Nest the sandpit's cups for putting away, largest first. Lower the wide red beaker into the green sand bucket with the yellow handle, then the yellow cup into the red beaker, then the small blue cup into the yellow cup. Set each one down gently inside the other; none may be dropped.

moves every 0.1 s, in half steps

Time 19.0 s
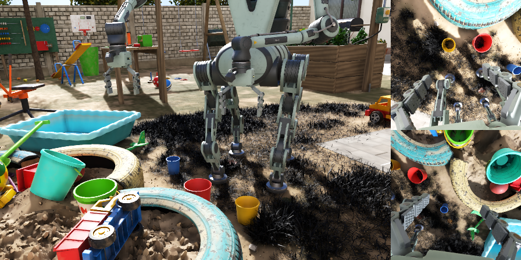C517 R428545537500600500408500539116e435447613 L540563503500600500408500539116e619493533

R500500500500500500460
R513500494498504500460 L511494494
R532500486496512503460 L531484488
R549500477492522503500 L553472477
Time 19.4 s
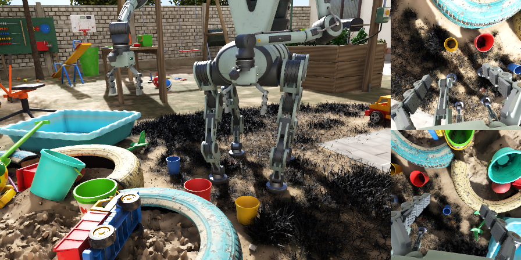C517 R432545535499600498411500545110e435447613 L544560501500600500408500539116e622492532

R559500472491530505460 L573464470
R561500470491532507460 L584460467
R557500472489534508460 L586458464
R551500475489534508463 L586456462
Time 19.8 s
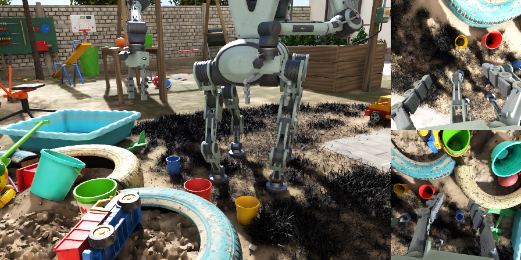C517 R445545529492599491425500566055e438452613 L562551493500600500408500539116e637489530

R549500475491534507500 L588456464
R547500478491534509500 L588456464
R548500479491536509500 L588456464
R547500478493536509500 L586456462
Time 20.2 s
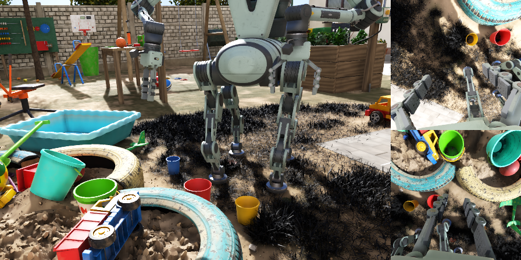C517 R456545524482598488445500583040e442460610 L582541485500600500408500539116e654481529

R545500478493534511500 L586458462
R546500480494534513500 L586458464
R548500479495534511500 L584458465e561444492
R549500477495534511500 L569466471
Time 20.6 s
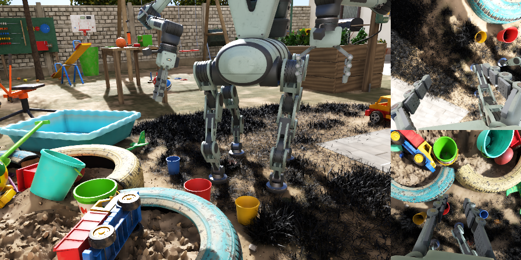C517 R466545519471595490468500595040e450470603 L600532477500600500408500539116e668470527

R551500475496534513500e546544449 L550476479
R557500474498534512500e553544442 L529486488
R561500472500534512500e562542439
R557500474499528510500
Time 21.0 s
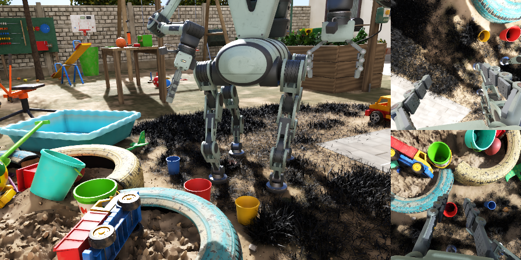C517 R478545513461592498494500600040e462480591 L605529475500600500408500539116e673465527

R548500479499520508500 L500502500
R531500488499510504500
hold
R502500498500500500500
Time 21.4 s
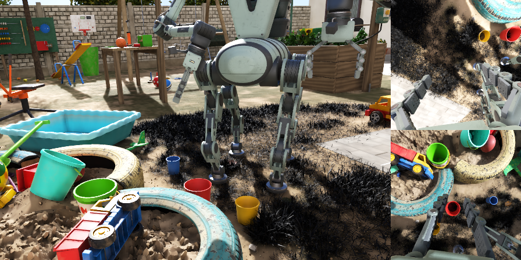C517 R484545511458591500500500600040e469483586 L605529475500600500408500539116e673465527

hold
hold
R498502500 L500502500
R500510500e496508501 L500510500e500510500
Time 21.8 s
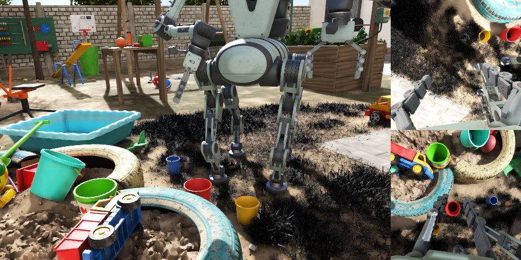C517 R484545511458591500500500600040e469483585 L606530475500600500408500539116e673465527

R500520500e498520500 L500520500e500522500
R500530500e498532500 L500530500e500532500
R500536500e500538500 L500536500e500538500
R500546500e500542500 L500546500e500542500
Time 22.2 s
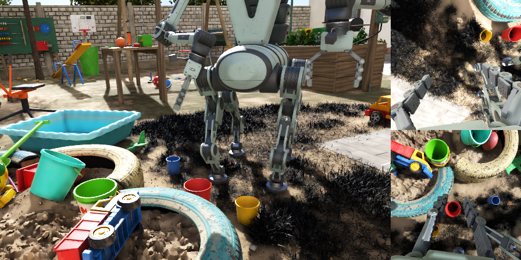C517 R484553511458591500500500600040e469489585 L606537475500600500408500539116e673471527

R500554500e502544502 L500552500e498544502
R500548500e502542502 L500548500e498544500
R500540500e500540500 L500540500e500540500
R500538500e500540500 L500538500e500540500
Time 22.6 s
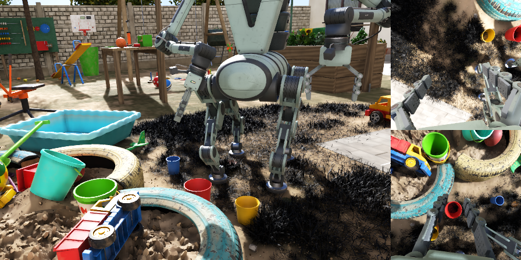C517 R484563511458591500500500600040e469499585 L605547475500600500408500539116e672481527

R500540500e500540500 L500540500e500540500
R500538500e500540500 L500540500e500540500
R500540500e500540500 L500540500e500540500
R500540500e500540500 L500538500e500540500
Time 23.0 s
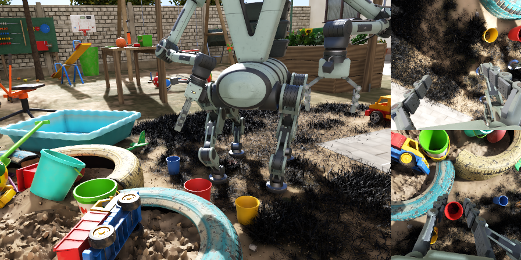C517 R484572511458591500500500600040e469508585 L605556475500600500408500539116e672490527

R500542500e500540500 L500540500e500540500
R500538500e500540500 L500540500e500540500
R500540500e500540500 L500540500e500540500
R500538500e498540500 L500538500e500540500
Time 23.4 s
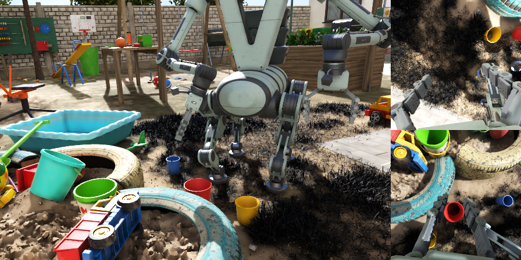C517 R484581511458591500500500600040e469517585 L605565475500600500408500539116e672498527

R500538500e498540500 L500538500e500540500
R500538500e500540500 L500540500e500540500
R500540500e500540500 L500540500e500538500
R500538500e500540500 L500538500e500538498
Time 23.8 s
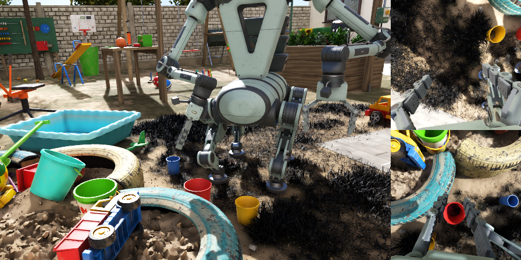C517 R484590511458591500500500600040e469525585 L605574475500600500408500539116e672507527

R500542500e500540500 L500540500e500540500
R500540500e500540500 L500540500e500540500
R500540500e500540500 L500540500e500540500
R500538500e500540500 L500538500e500540500
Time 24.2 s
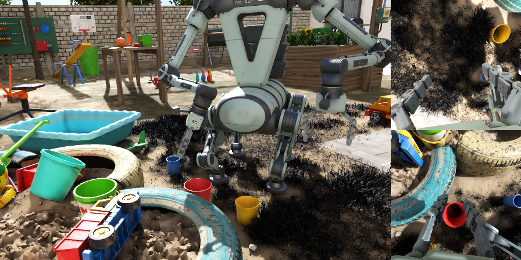C517 R484599511458591500500500600040e469534585 L605583475500600500408500539116e672516527

R500534500e498540500 L500534500e502538498
R500524500e496534501 L500524500e502532498
R500514500e498520500 L500514500e502520498
hold
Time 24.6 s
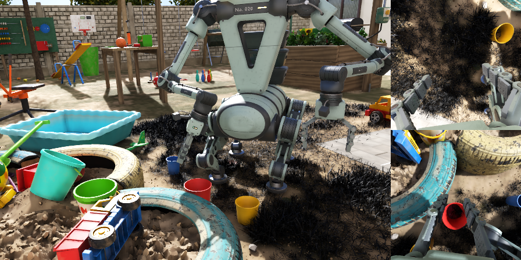C517 R484603511458591500500500600040e469541585 L605587475500600500408500539116e673523527

hold
hold
hold
hold
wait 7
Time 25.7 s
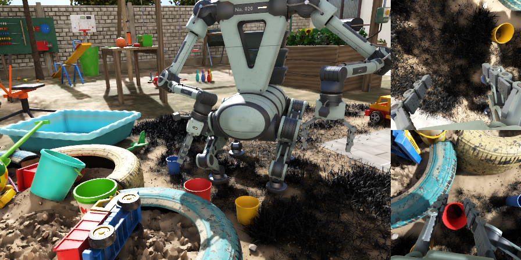C517 R484603511458591500500500600040e469541585 L605587475500600500408500539116e673523527

Re487490492
Re476480483
R500502502e476480483
R511516507500504500500e488488485
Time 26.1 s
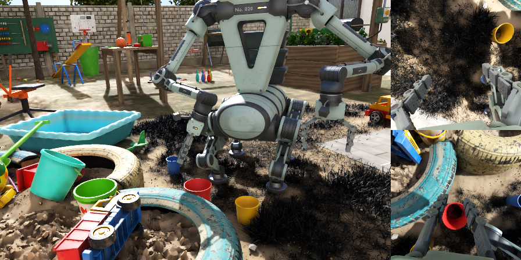C517 R484604511457590500501500600040e465538583 L605587475500600500408500539116e673523527

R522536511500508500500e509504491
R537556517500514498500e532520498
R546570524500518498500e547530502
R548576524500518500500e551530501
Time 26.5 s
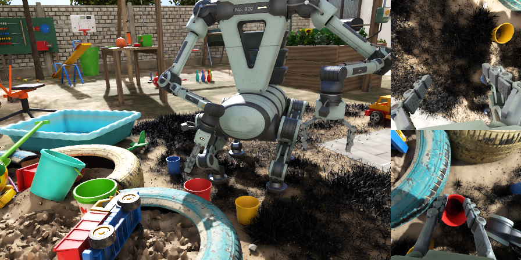C517 R492617515458591505512500599040e471541581 L605587475500600500408500539116e673523527

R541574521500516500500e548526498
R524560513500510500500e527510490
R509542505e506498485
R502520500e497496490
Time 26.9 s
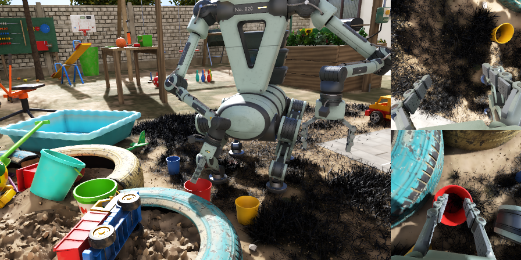C517 R497628518458590508518500598040e477544579 L605587475500600500408500539116e673523527

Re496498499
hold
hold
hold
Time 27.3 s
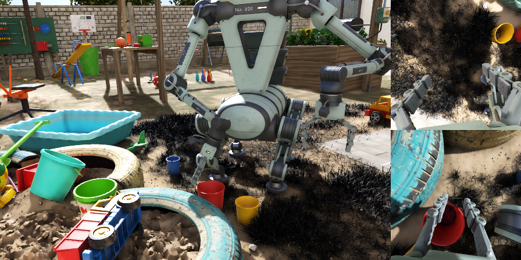C517 R497629518458591508518500598040e477544579 L605587475500600500408500539116e673523527

R513500492
R530500484
R543500478
R549500475
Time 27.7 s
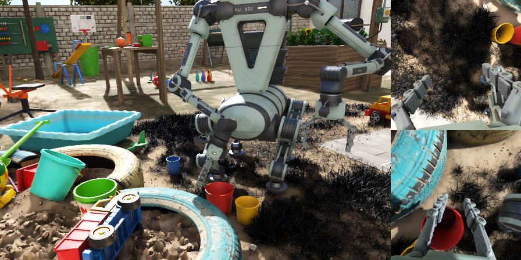C517 R504629514459591508518500598040e482545576 L605587475500600500408500539116e673523527

R541500478
R528500486
R515500494
hold
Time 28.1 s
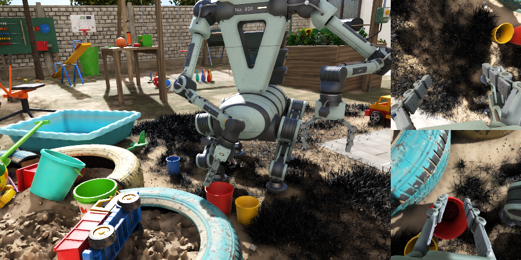C517 R509629511458591508518500598040e488546572 L605587475500600500408500539116e673523527

hold
R517500492e508496487
R534500485e518494471
R540500483e524494471
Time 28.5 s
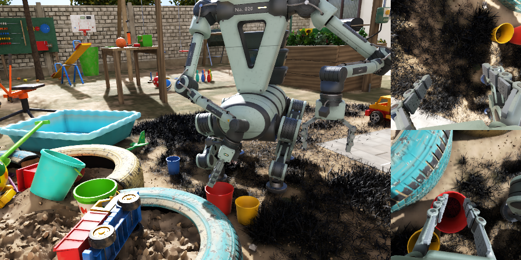C517 R514629509458591508518500598040e490545569 L605587475500600500408500539116e673523527

R532500486e521494473
R521500491e510494483
hold
hold
hold
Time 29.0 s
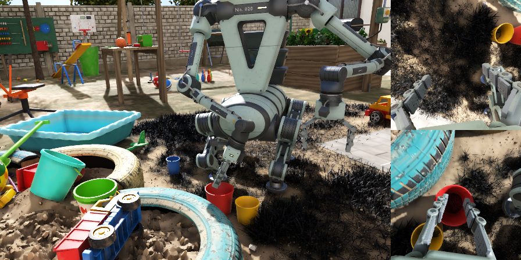C517 R518629507458591508518500598040e492544565 L605587475500600500408500539116e673523527

R500516502e499496494
R500532502e507496489
R500544500e512494482
R500550500e513490476
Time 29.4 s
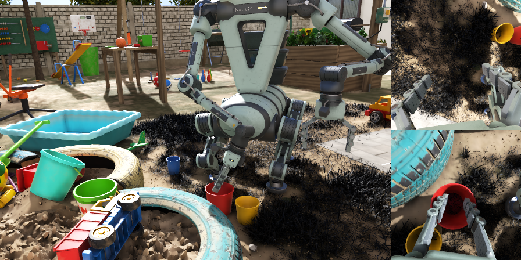C517 R518635508458591508518500598040e494543562 L605587475500600500408500539116e673523527

R500548500e518494481
R500538500498500498531e517496488
R500520500e505498493
R498504500500500500500
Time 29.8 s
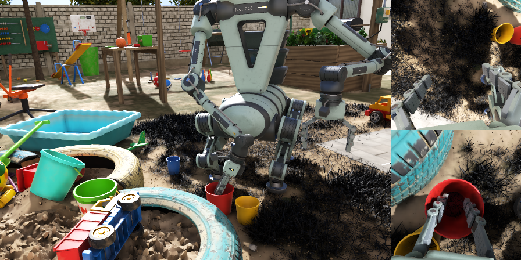C517 R518643508458591507518500598040e497542559 L605587475500600500408500539116e673523527

R500500500
hold
hold
hold
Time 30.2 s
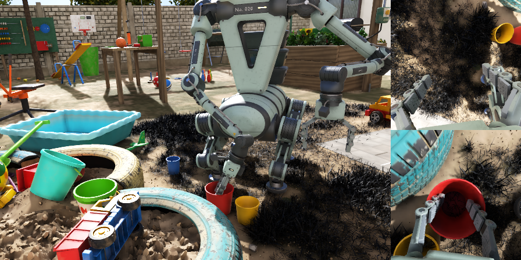C517 R518643508458591508518500598068e497542559 L605587475500600500408500539116e673523527

hold
hold
hold
R500476500
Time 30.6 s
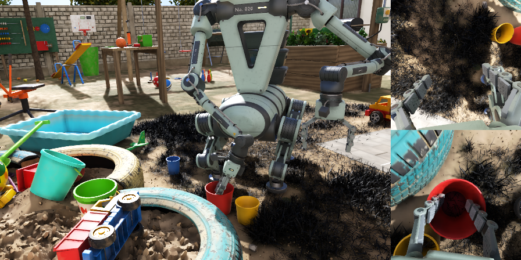C517 R518643508458591508518500598068e497542559 L605587475500600500408500539116e673523527

R500450500
R500424498
R500412500e451484498
R498418500
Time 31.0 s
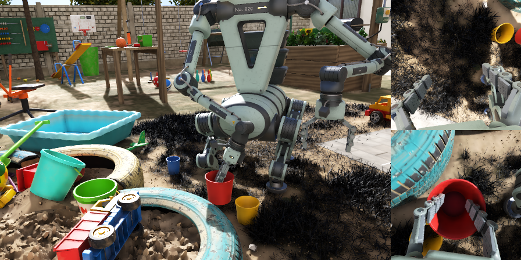C517 R518628508459591507518501598068e488540560 L605587475500600500408500539116e673523527

R498436500
R500464500
hold
hold
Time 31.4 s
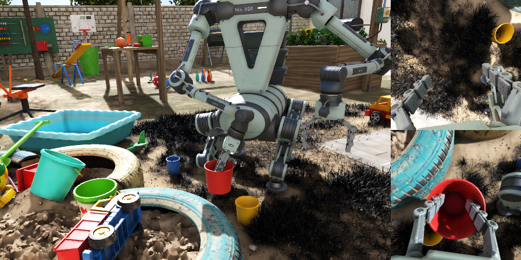C517 R517619508459591507518500598068e484539560 L605587475500600500408500539116e673523527

hold
R498474498500498500500
R494448497500494500500
R481424492500488500500e457476494
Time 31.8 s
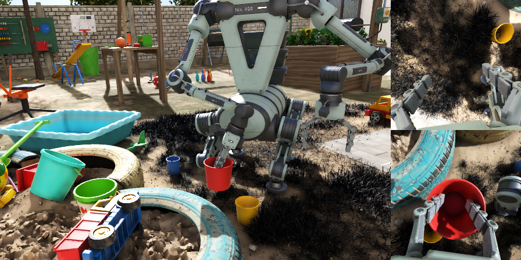C517 R517613507458591506516500599068e482538560 L605587475500600500408500539116e673523527

R466412490500484500500e445466493
R445412481500480500500e435458497
R428424475502478502500e432454501
R413440471502476502500e431452509
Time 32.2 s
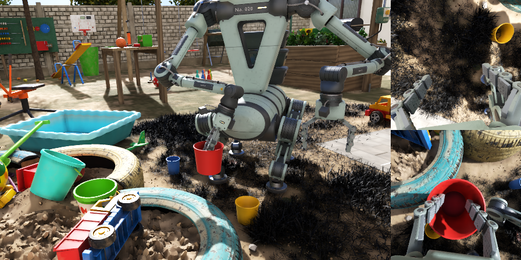C517 R506595504458591500501500600068e468529559 L605587475500600500408500539116e673523527

R405454468500474500500e430450517
R399468467500474500500e432450523
R397478467500472502500e439454526
R397486465500470502500e443456530
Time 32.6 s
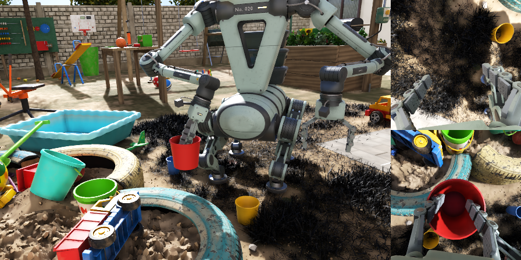C517 R484588497459591492481500598068e453518564 L605588475500600500408500539116e673523527

R397492465500470500500e450458531
R395494466500470500500e456460532
R395494466500470500500e462462531
R397494465500470500500e467466529
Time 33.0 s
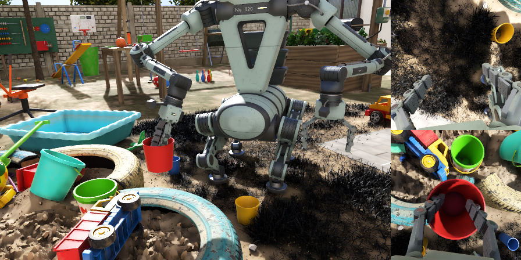C517 R461586489462591483459500591068e443509571 L605587475500600500408500539116e673523527

R397494465500472500500e473468524
R397496465498472500500e478472519
R397494465498474500500
R397494467500476500500
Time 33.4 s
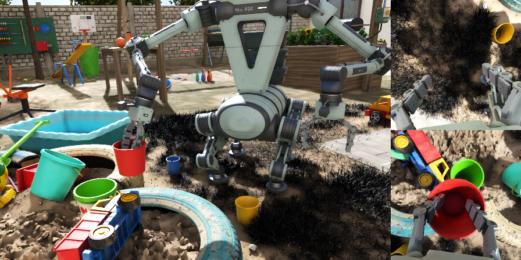C517 R438585481467591475441500580068e438503575 L605587475500600500408500539116e673523527

R397496467500476502500
R399502467498480502500
R407512470498484500500
R435524478500488500500
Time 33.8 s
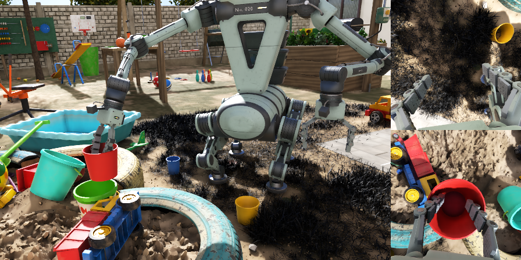C517 R416586474471591470429500570068e439502573 L605587475500600500408500539116e673523527

R468532488500492502500
R489522495
hold
hold
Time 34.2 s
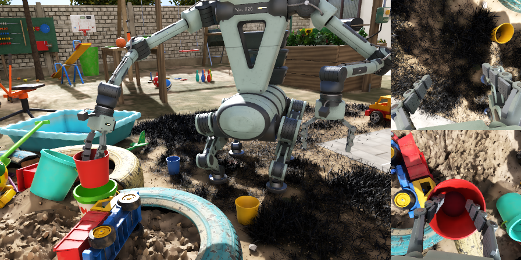C517 R411590473471591469426500568068e441503570 L605587475500600500408500539116e673523527

hold
hold
hold
R500518498
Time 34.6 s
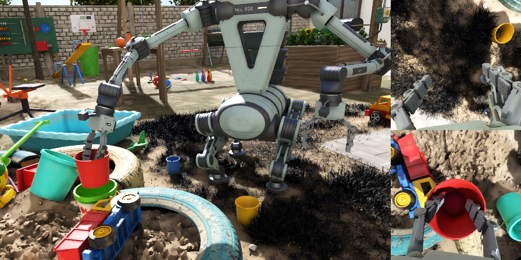C517 R411590473471591469426500568068e441503570 L605587475500600500408500539116e673523527

R499536494e514510484
R499554494498500500500e519518479
R500562498
R502572502498500502500
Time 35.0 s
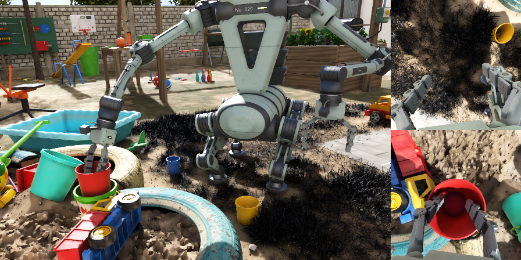C517 R411603472471590468426500568068e445508566 L605587475500600500408500539116e673523527

R500570500
R500572500498500502500
R502570500
R502564500498500502500
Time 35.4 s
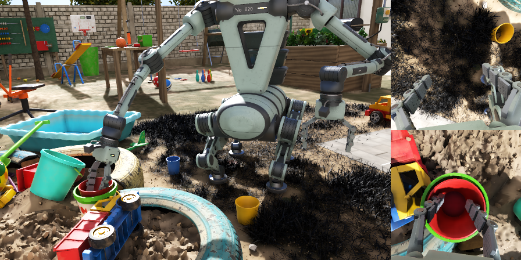C517 R411618472470590467426500568068e455516559 L605587475500600500408500539116e673523527

R500550500
R500534500
R500520500
R500510500
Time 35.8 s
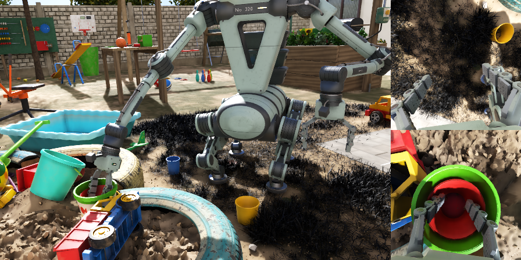C517 R411625472469589467426500568069e465521552 L605587475500600500408500539116e673523527

R500504502
hold
R500502502500500500490
R500502502500500500490
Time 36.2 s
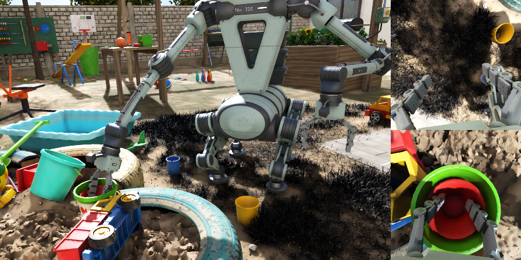C517 R411625472469589467426500568069e466521551 L605587475500600500408500539116e673523527

R500502502500500500490
hold
R502502500500500500479
hold
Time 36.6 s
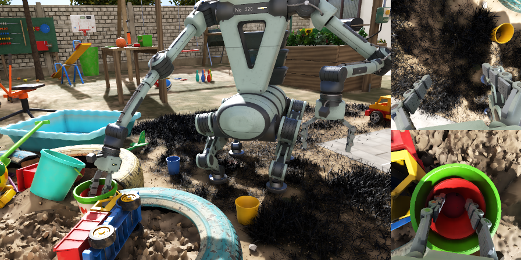C517 R411625472469589467426500568050e466521552 L605587475500600500408500539116e673523527

hold
hold
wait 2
R498476500
R498454500500500500470
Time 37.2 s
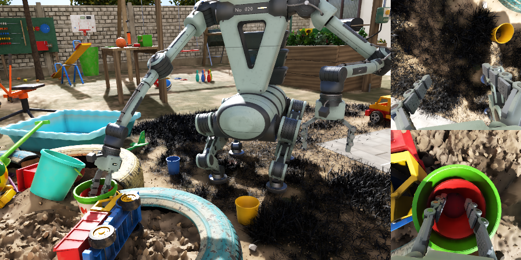C517 R411623472469589467426500568048e462520554 L605588475500600500408500539116e673523527

R498428502e421456555
R504406501500498498500e421444555 L500500500
R525404505500492498500e429446558
R557420506500486498500
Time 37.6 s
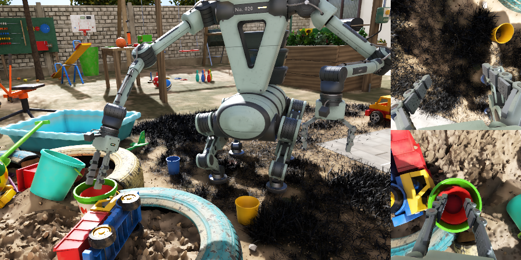C517 R413605472470589465425500566038e446510567 L605587475500600500408500539116e673523527

R584448511500484500500
R601472513500480500500
R611494513502476500500
R610504511502476500500
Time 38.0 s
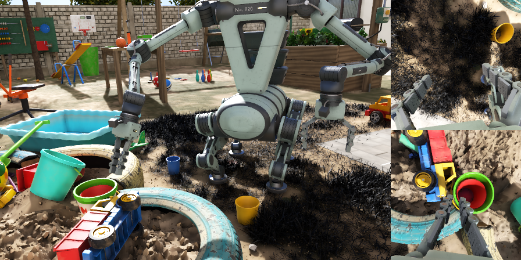C517 R434597475475589462416500554018e440507575 L605587475500600500408500539116e673523527

R611512513502474498500e503506504
R611516513502472498500e504506499
R610514511500470498500e508512497
R611516513500470498500e509516495
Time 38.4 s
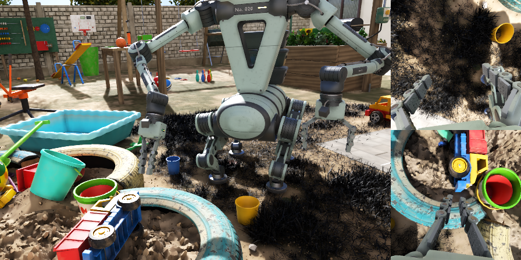C517 R459600478484589458407500536018e441509575 L605587475500600500408500539116e673523527

R609516514500470500500
R611516513502470500500
R609516514502468500500
R609516512500468498500
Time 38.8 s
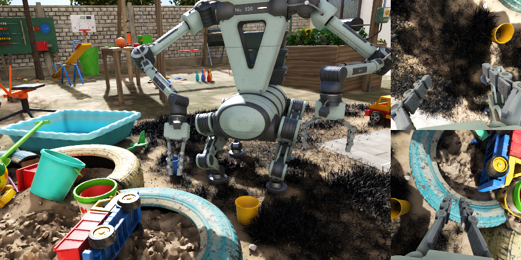C517 R483604481494589456401500513018e445513573 L605587475500600500408500539116e673523527

R609516514500470498500e523516477
R611516515502470500500
R609516512500470500500
R607522514500472500500
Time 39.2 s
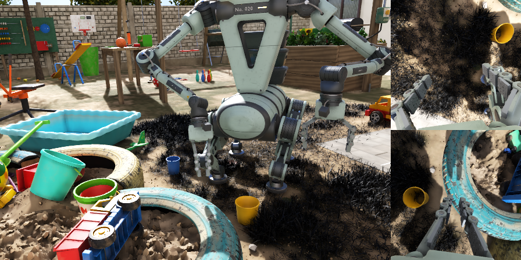C517 R507607483504590456401500490018e451518567 L605587475500600500408500539116e673523527

R607526514502474500500e540524466
R605530514502474500500e546524466
R601538513500476500500e553530471
R597550513500478498500e559534474
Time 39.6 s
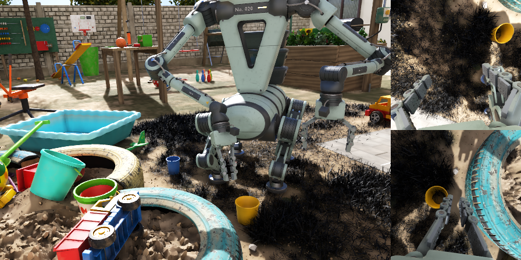C517 R530614486513590458404500471018e462524560 L605587475500600500408500539116e673523527

R580566511500480498500e560536480
R560578508500484500500e561536486
R535572505500490500500
R512554502500494500500
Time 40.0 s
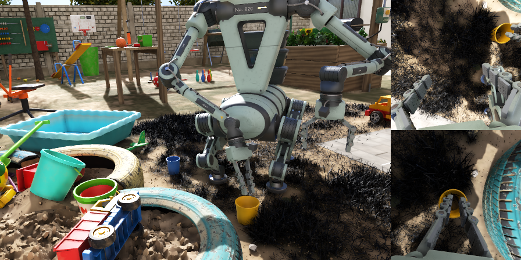C517 R544630488518590460409500459018e474532557 L605587475500600500408500539116e673523527

R500532500
hold
hold
hold
hold
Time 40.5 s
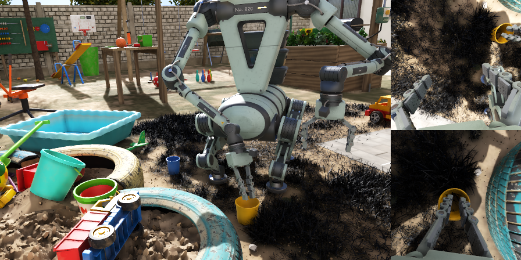C517 R544634488518590460409500458018e477533557 L605587475500600500408500539116e673523527

R502514502
R504528501
R504540501
R500544500
